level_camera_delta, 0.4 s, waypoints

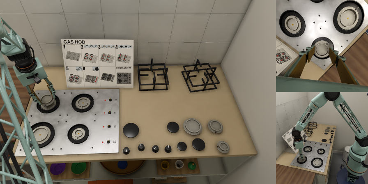R -491 930 677, 3 100 -1, -83 2 -56, 65. Camera 1005, 2 79 61, 100 -3 0

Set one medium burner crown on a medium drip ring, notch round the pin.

R495509502501500503495
